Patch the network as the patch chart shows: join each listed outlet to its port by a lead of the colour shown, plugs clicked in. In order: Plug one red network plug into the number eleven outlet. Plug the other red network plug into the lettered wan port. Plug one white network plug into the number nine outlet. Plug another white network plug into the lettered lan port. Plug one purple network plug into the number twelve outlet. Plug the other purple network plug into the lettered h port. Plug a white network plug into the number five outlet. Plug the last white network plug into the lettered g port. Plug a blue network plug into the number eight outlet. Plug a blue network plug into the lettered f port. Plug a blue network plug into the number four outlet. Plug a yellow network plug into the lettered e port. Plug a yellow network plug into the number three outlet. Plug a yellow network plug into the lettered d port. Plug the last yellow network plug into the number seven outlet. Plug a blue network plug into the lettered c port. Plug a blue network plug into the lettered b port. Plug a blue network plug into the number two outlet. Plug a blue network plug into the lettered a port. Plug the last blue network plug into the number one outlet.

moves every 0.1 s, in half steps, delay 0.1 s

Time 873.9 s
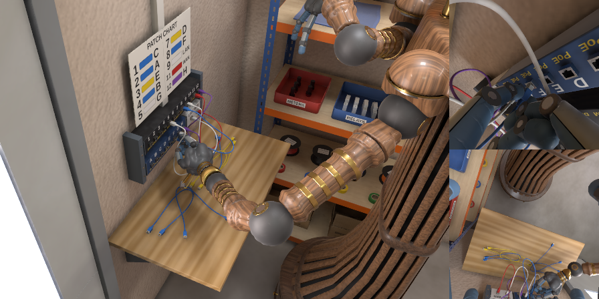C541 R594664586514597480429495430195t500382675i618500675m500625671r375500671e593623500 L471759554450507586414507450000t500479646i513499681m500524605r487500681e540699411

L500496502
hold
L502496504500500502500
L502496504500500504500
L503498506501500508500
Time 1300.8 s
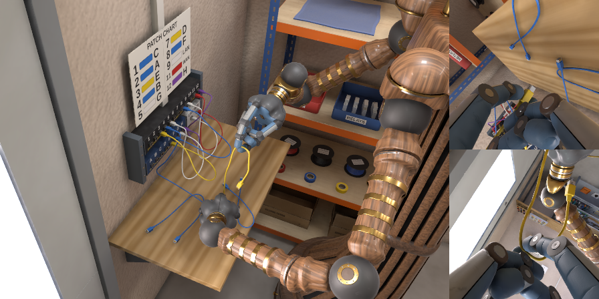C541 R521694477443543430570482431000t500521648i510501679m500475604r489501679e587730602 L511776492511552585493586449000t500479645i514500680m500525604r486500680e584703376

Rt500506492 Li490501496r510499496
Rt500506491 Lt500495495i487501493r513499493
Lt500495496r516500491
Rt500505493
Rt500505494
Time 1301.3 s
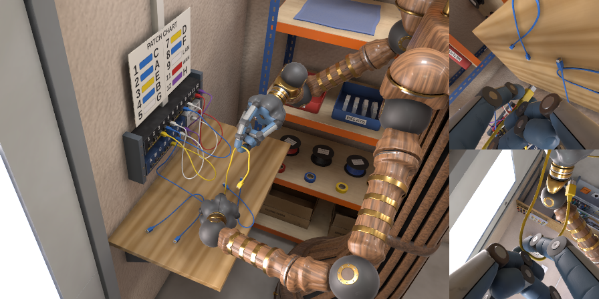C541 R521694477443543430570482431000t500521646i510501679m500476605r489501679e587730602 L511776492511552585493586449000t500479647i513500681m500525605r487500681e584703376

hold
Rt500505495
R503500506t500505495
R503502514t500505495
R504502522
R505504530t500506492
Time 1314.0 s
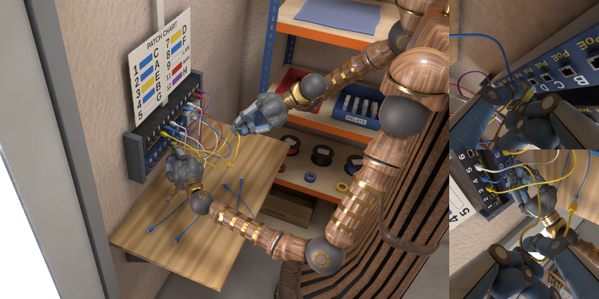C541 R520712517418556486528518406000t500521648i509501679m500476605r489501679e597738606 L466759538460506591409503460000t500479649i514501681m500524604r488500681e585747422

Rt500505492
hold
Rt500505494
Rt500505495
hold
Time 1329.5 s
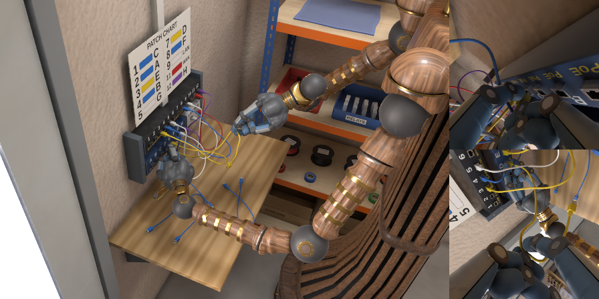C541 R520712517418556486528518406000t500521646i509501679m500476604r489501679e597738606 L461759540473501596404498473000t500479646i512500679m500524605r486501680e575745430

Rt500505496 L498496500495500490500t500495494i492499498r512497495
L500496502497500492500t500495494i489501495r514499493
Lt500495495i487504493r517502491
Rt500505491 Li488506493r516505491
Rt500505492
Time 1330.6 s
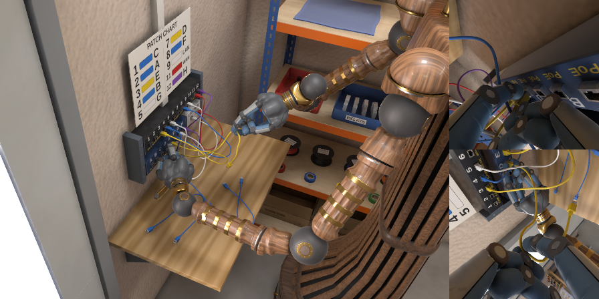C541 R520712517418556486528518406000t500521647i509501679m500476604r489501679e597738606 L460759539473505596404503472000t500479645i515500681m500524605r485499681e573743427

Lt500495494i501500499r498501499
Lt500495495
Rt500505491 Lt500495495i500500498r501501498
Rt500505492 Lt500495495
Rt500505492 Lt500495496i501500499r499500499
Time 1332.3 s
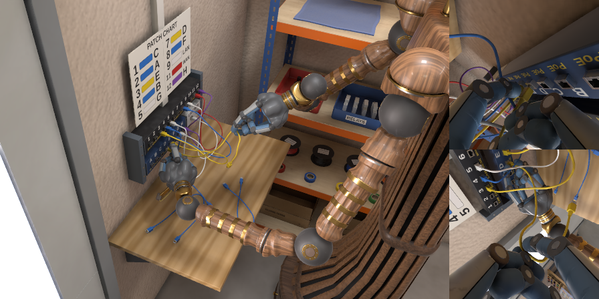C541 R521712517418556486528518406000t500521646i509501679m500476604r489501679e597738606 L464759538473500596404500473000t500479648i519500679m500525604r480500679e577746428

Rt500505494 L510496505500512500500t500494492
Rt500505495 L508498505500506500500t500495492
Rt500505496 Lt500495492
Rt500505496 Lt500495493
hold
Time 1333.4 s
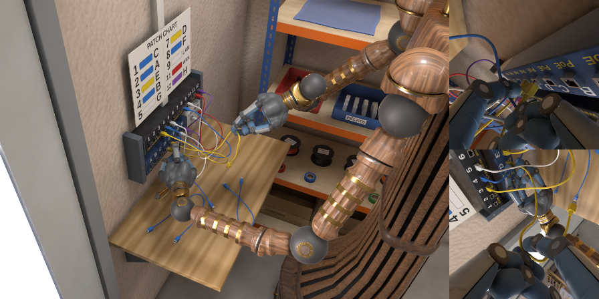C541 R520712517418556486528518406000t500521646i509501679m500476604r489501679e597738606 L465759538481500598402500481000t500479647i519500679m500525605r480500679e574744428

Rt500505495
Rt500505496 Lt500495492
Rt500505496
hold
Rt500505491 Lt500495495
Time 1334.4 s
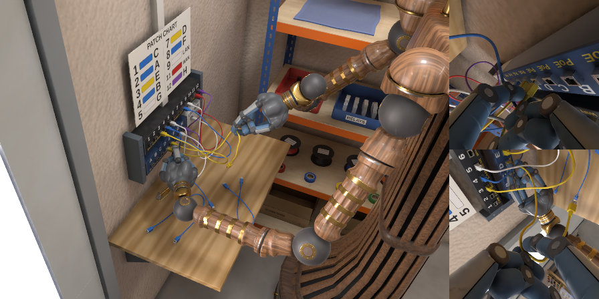C541 R520712517418556486528518406000t500521646i509501679m500476604r489501679e597738606 L465759538478501598402500478000t500479648i512500678m500524605r487500678e576745427

Rt500505495 Lt500495492i488501494r513501493
Rt500505496 Lt500495492i486501492r514501492
Rt500505496 Li484501490r516501490
Lt500495494
Rt500505491
Rt500505492
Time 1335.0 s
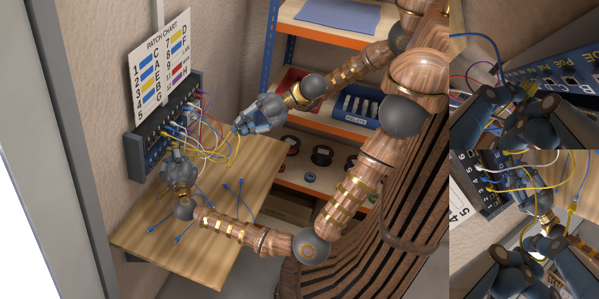C541 R520712517418556486528518406000t500521647i509501679m500476605r489501679e597738606 L465759538478501598402500478000t500479647i511500678m500525604r488500678e576745427

Rt500505492
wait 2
Rt500505494 L502498502
Rt500505495 L498498504
Rt500505496 L494498505
L492496505
L490498503
Rt500505491 L488498503
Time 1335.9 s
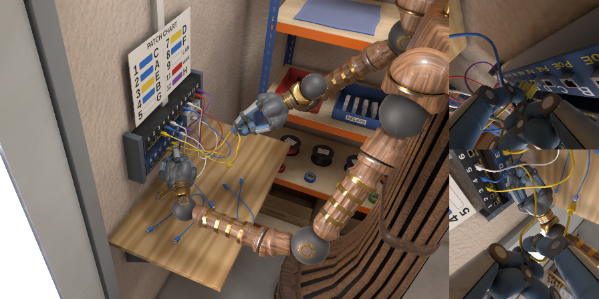C541 R521712517418556486528518406000t500521648i509501679m500476605r489501679e597738606 L465759538478501598402500478000t500479646i510497678m500525604r489498678e575744428

Rt500505492 L486498503
Rt500505492 L484500505
L482500506
Rt500505494 L482500504
L484498503t500495493i491510495r512508494
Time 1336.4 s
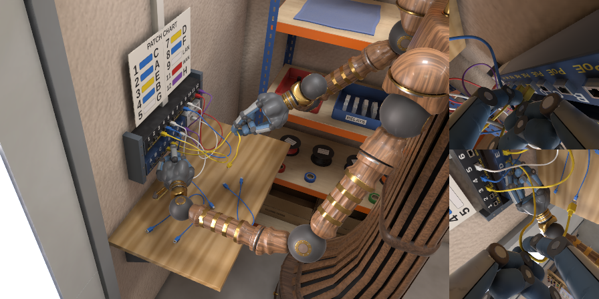C541 R521712517418556486528518406000t500521646i509501679m500476604r489501679e597738606 L462759539479501598402500479000t500479646i510493677m500524605r488494678e572743429

Rt500505495 L487498507t500495492i486512492r514512492
Rt500505496 Lt500495493r515512492
Li485512491r516512490
Li484512490
Rt500505491 Lt500495495
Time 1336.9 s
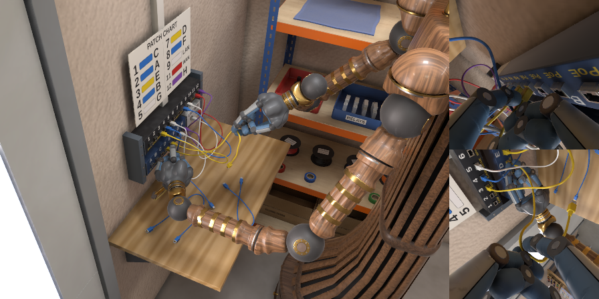C541 R521712517418556486528518406000t500521648i509501679m500476605r489501679e597738606 L462759538480501598402500480000t500479645i510491677m500525604r489492678e571743429

Rt500505492
Rt500505492 L492498505
L498498504
Rt500505494 L506498503
L510498501
Rt500505495 L512498501
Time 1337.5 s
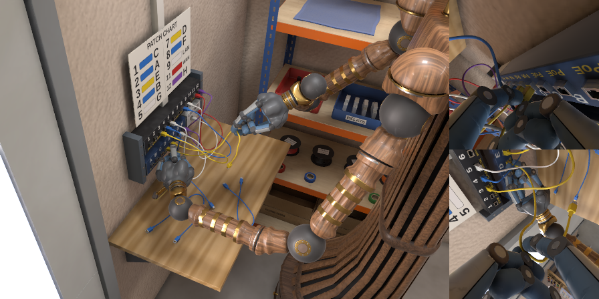C541 R520712517418556486528518406000t500521646i509501679m500476604r489501679e597738606 L463759539479501598402500479000t500479646i510496677m500524605r488496678e572743429

Rt500505496 L510498501
L506498499
hold
Rt500505491 Li491498496r512497495
Rt500505492 L502498500t500495495i488496495r512495495
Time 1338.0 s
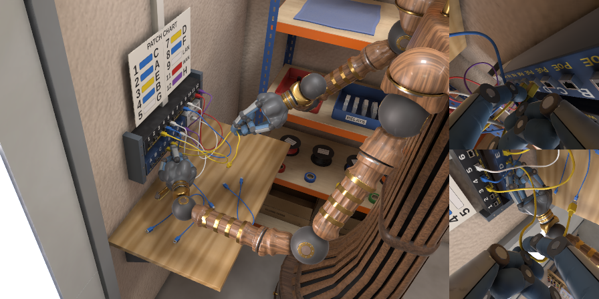C541 R520712517418556486528518406000t500521648i509501679m500476605r489501679e597738606 L464759539478501598402500478000t500479647i510502677m500525604r488502678e575745428

Rt500505492 Li507498501r496497500
Lt500495496i508501501r492500501
Lt500495495i508504501r492503501
Rt500505494 Lt500494492i508503501r492504501
Rt500505495 Lt500495492i505500499r497501499
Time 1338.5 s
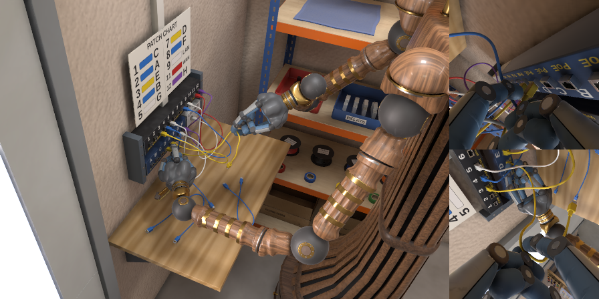C541 R520712517418556486528518406000t500521646i509501679m500476604r489501679e597738606 L464759538478501598402500478000t500479648i517501679m500524605r482500679e575745428

Rt500505496 Lt500495492i502498500r500499499
Rt500505496 Lt500495493i500498500
Lr501498500
Rt500505491 Lt500495494
Rt500505492 Lt500495495
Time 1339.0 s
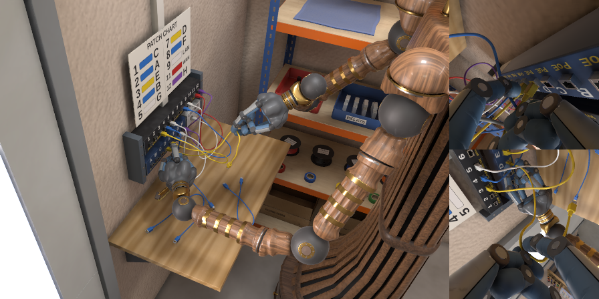C541 R520712517418556486528518406000t500521649i509501679m500476605r489501679e597738606 L464759538478501598402500478000t500479646i520501678m500525604r480500679e575745428

Rt500505492 Lt500495495
Lt500495495
hold
Rt500505494 L504498500t500494492
Rt500505495 L506498495
Rt500505496 L509498487t500495492
Rt500505496 L510498473t500495493
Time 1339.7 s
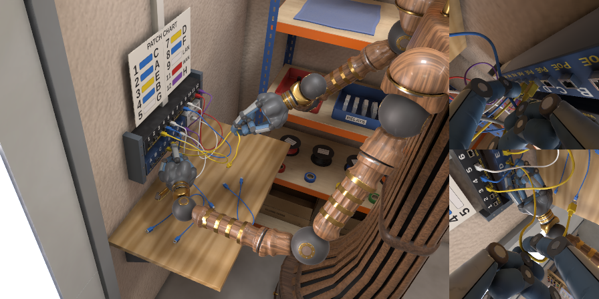C541 R520712517418556486528518406000t500521647i509501679m500475604r489501679e597738606 L465759538478501598402500478000t500479647i520500678m500524605r480500679e575745428

L510498459
Rt500505491 L511496443t500495494
Rt500505492 L514496430t500495495
Rt500505492 L513496423500500496500t500495495
L515494422497500490500t500495496
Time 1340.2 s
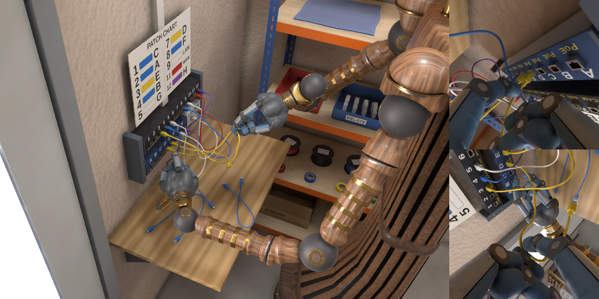C541 R520712517418556486528518406000t500521646i509501679m500476604r489501679e597738606 L467759524478501597403500478000t500479647i520500678m500525604r480500679e581745422

L522490428492502483500
Rt500505494 L526486433492502477500t500494491
Rt500505495 L533484441490500473500t500495491
Rt500505496 L538484448487500469500
Rt500505496 L538482450487500465500t500495493
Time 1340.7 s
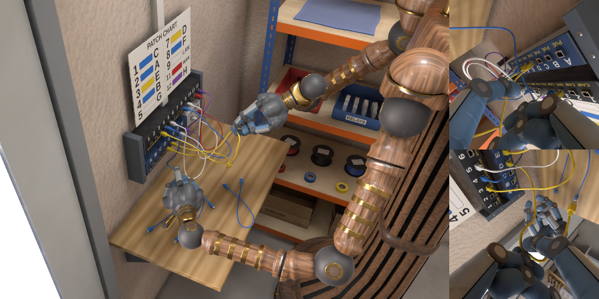C541 R520712517418556486528518406000t500521647i509501679m500475604r489501679e597738606 L473757505478511597404516476000t500479646i520500678m500524605r480500679e589740408

L538482452487500465500t500495494
Rt500505491 L536482459487500465500t500495495
Rt500505492 L535482465487500465500t500495495
Rt500505492 L534484473487500467500t500495495
L532484481487500467500t500495495
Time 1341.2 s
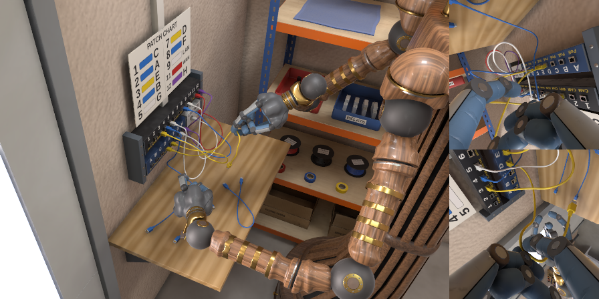C541 R520712517418556486528518406000t500521646i509501679m500476604r489501679e597738606 L483754492483529594415544471000t500479647i520500678m500525604r480500679e593726389

L533484491489500465500
Rt500505494 L534486495489500465500t500495492
Rt500505495 L532486495487500467500
Rt500505496 L532486495487500467500t500495492
L532486495487500467500e470448483
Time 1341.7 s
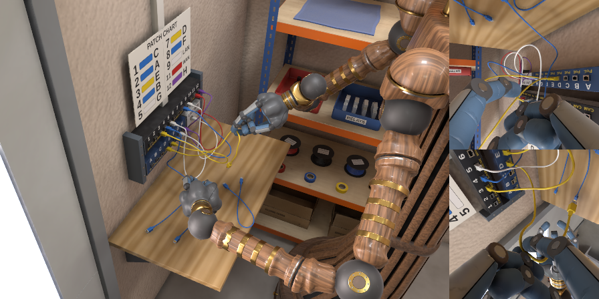C541 R520712517418556486528518406000t500521647i509501679m500475604r489501679e597738606 L491751488492543590432564464000t500479646i520500678m500524605r480500679e589710378

L532486495487500465500t500495494
Rt500505491 L532486495487500465500t500495495
Rt500505492 L532486495489500467500t500495495
Rt500505492 L532486495489500467500t500495495
L532488495487500467500t500495495
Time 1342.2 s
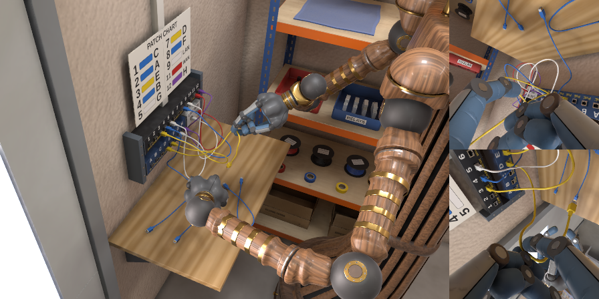C541 R520712517418556486528518406000t500521646i509501679m500476604r489501679e597738606 L500748486509554584459578454000t500479647i520500678m500525604r480500679e582695373

Rt500505494 L530488495489500469500
L524490498492500475500t500495492
Rt500505495 L518492498492500483500
Rt500505496 L512494499495500488500t500495492
L508496499
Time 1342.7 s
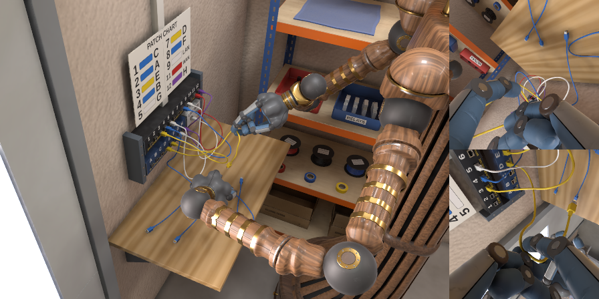C541 R520712517418556486528518406000t500521647i509501679m500475604r489501679e597738606 L507746485523558578480582446000t500479646i520500678m500524605r480500679e576684372

Lt500495494
Rt500505491 Lt500495495
Rt500505492 Lt500495495
Rt500505492 L502498504t500495495
L503498506500504502500t500495495
Rt500505494 L503496510502508504500
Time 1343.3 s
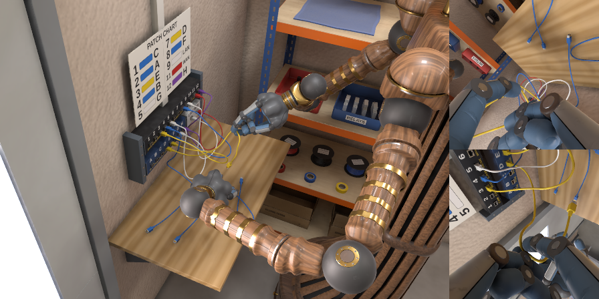C541 R520712517418556486528518406000t500521646i509501679m500476604r489501679e597738606 L508745484524558578482582445000t500479647i520500678m500525604r480500679e575683372

L503494516503514508500t500495492e479514516
Rt500505495 L504492520503520512500
Rt500505496 L504490526505524514500t500495492
L507490532505528516500
L505490532506530518500t500495494
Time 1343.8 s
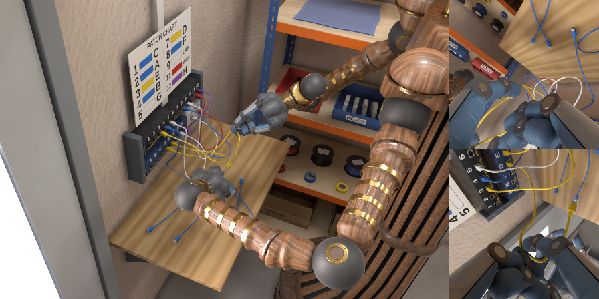C541 R520712517418556486528518406000t500521648i509501679m500475604r489501679e597738606 L508744489532557575467581452000t500479645i520500678m500524604r480500679e570685375

Rt500505491 L503488532506530518500t500495495
Rt500505492 L505490532507528515500t500495495
Rt500505492 L507490532507528515500t500495495
L505488530506530518500t500495495
L505488530505530516500t500495496
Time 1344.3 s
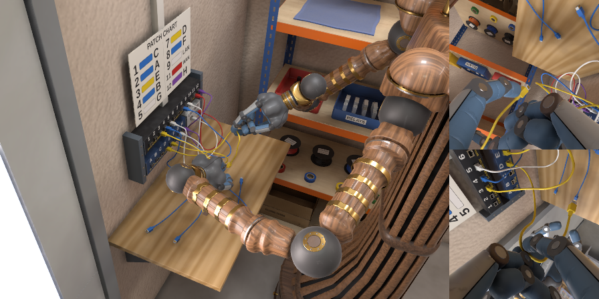C541 R520712517418556486528518406000t500521646i509501679m500476604r489501679e597738606 L509742497543559569443577470000t500479647i520500678m500525604r480500679e559686383

Rt500505494 L504490528505524514500t500495495
Rt500505495 L504492524503520512500t500494491
Rt500505496 L505494516503516510500t500495492
Rt500505496 L505494512503510506500t500495491
Lt500495493
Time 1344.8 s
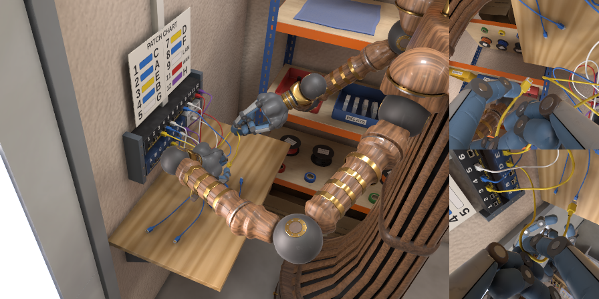C541 R520712517418556486528518406000t500521647i509501679m500475604r489501679e597738606 L510740503550562561430570486000t500479647i520500678m500524605r480500679e551685390

Rt500505491 L502498504500502502500t500495494
Rt500505492
Rt500505492 Lt500495495
L504498502t500495495
L506500503500498500500t500495495
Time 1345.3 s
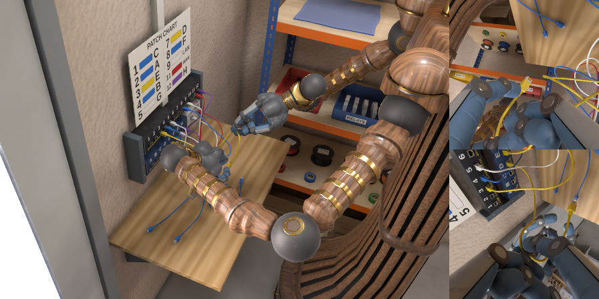C541 R520712517418556486528518406000t500521646i509501679m500476604r489501679e597738606 L510740504551562560428568490000t500479647i520500678m500525604r480500679e550685391

Rt500505494 L509504507
Rt500505495 L513508513498498500500t500495492
Rt500505496 L518512517498496500500
Rt500505496 L520514518498496502500t500495492
L518514519500496502500e506516501
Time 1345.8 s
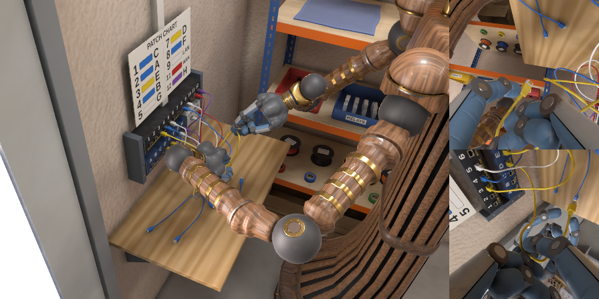C541 R520712517418556486528518406000t500521648i509501679m500475604r489501679e597738606 L512742506549563560428568487000t500479646i520500678m500524605r480500679e551686390

Rt500505491 L515510515500496500500t500495494e504518504
Rt500505492 L511508511t500495495
Rt500505492 Lt500495495
Lt500495495
L504498502t500495495
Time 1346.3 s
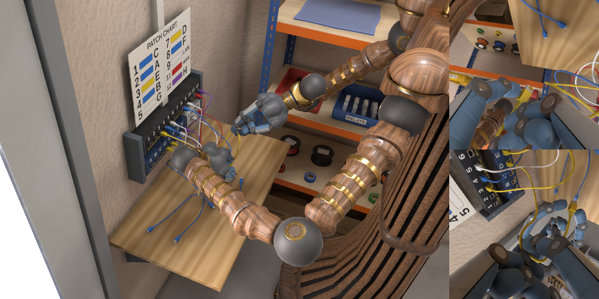C541 R520712517418556486528518406000t500521646i509501679m500476604r489501679e597738606 L515745510548563561428568486000t500479647i520500678m500525604r480500679e552689390

Rt500505494
Rt500505495 Lt500495492
Rt500505496
Rt500505496 Lt500495492
L504498502498500500500
Rt500505491 L506498503496500502500t500495494
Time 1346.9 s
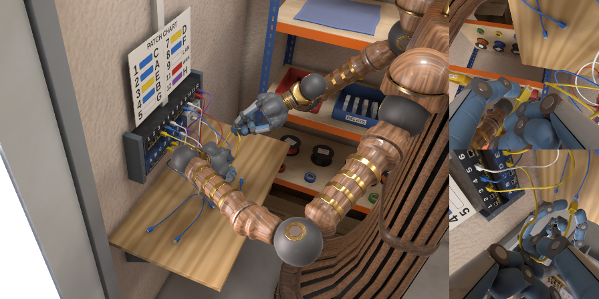C541 R520712517418556486528518406000t500521649i509501679m500476605r489501679e597738606 L515745510548563561428568485000t500479645i520500678m500525604r480500679e552689390

Rt500505492 L507498505496500502500t500495495
Rt500505492 L506500503t500495495
L506500503498502500500t500495495
Lt500495495
Rt500505494 L502498502498500502500
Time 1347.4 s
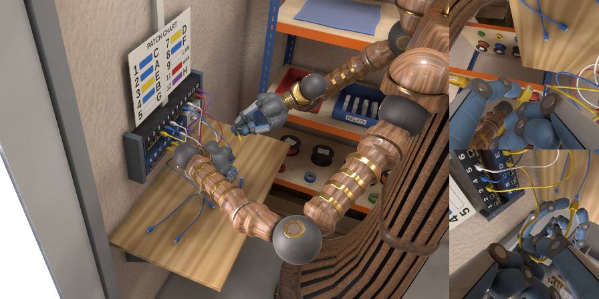C541 R520712517418556486528518406000t500521646i509501679m500476604r489501679e597738606 L516745510548565559428567484000t500479647i520500678m500525605r480500679e551687390

Rt500505495 Lt500495492
Rt500505496
Lt500495492
hold
Rt500505491 L504498502502500498500t500495494
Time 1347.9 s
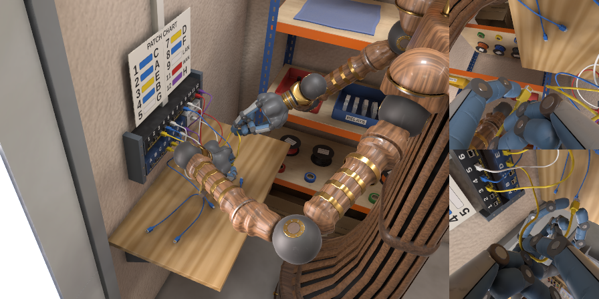C541 R520712517418556486528518406000t500521648i509501679m500476605r489501679e597738606 L516745510547566559427566484000t500479645i520500678m500525604r480500679e551687390

Rt500505492 L506498503t500495495
Rt500505492 L506500503502500498500t500495495
L506500503t500495495
Rt500505494 Lt500495495
Lt500495496
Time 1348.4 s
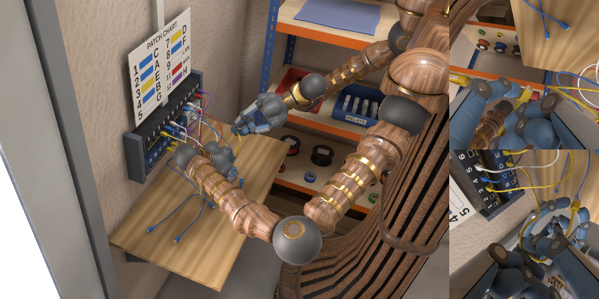C541 R520712517418556486528518406000t500521646i509501679m500476604r489501679e597738606 L517745511548564560428568485000t500479647i520500678m500525604r480500679e551688391

Rt500505495 Lt500495495
Rt500505496 Lt500494491
L504498502502500498500t500495492
L504498502503502494500t500495491
Rt500505491 L504498502507504489500t500495493
Rt500505492 L504500504507504489500t500495494
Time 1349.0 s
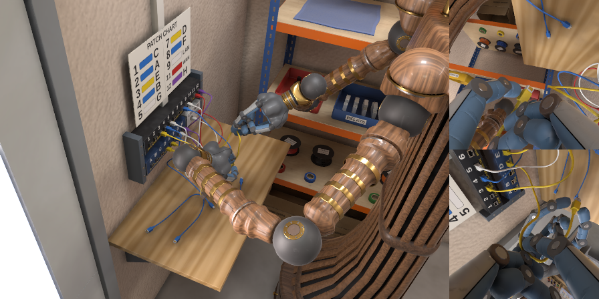C541 R521712517418556486528518406000t500521648i509501679m500476605r489501679e597738606 L517745511550562560430570486000t500479646i520500678m500524604r480500679e551689391

Rt500505492 L504500504505504492500
Lt500495495
Rt500505494 Lt500495495
L504498500t500495495
Rt500505495
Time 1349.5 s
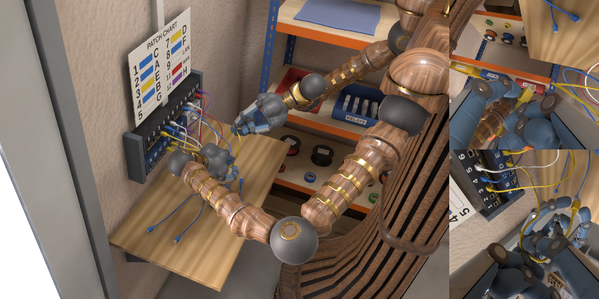C541 R520712517418556486528518406000t500521646i509501679m500476604r489501679e597738606 L517745511555556562434575491000t500479648i520500678m500525604r480500679e551692393

Rt500505496 Lt500494492
Li492500499r508500499
Lt500495492
Rt500505491 Li492500499r508500499
Rt500505492 Lt500495494i492499499r508500499
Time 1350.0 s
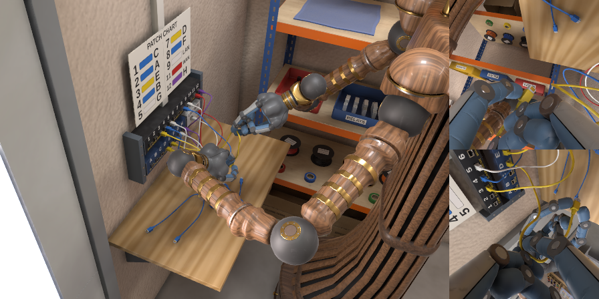C541 R520712517418556486528518406000t500521648i509501679m500476605r489501679e597738606 L517745511555556561434575491000t500479646i516500678m500524605r485500679e551692393

Rt500505492
Lt500495495i492499499r508501499
Lt500495495
Rt500505494 Lt500495495i491500497r510501496
Rt500505495 Li487500494r515500492
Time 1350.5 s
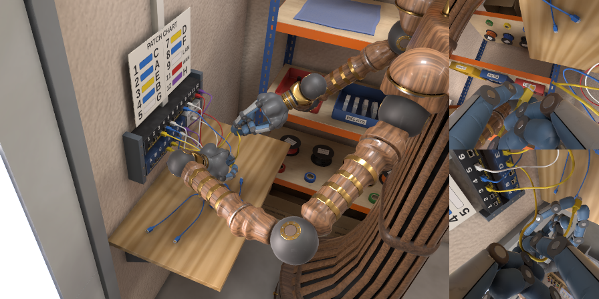C541 R520712517418556486528518406000t500521646i509501679m500476604r489501679e597738606 L517745511555556561434575491000t500479648i515500682m500525604r485500682e551692393

Rt500505496 Lt500494492i483500491r516500492
Rt500505496
Lt500495492
Rt500505491
Rt500505492i508499501r492500501
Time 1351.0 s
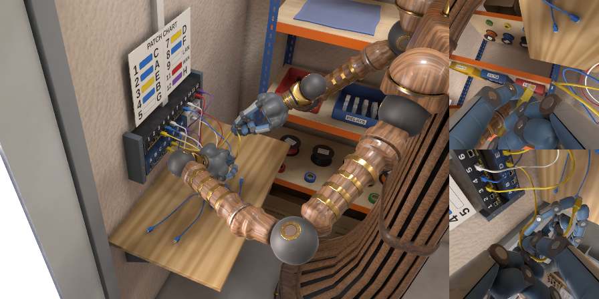C541 R520712517418556486528518406000t500521649i509501679m500476605r489501679e597738606 L517745511555556561434575491000t500479647i514500682m500524605r486500682e551692393

Rt500505492r492499501 Lt500495495
Rr492499501
Ri508500501r492499501 Lt500495495
Rt500505494i508500500r492499500
Rt500505495i508500500r492500500
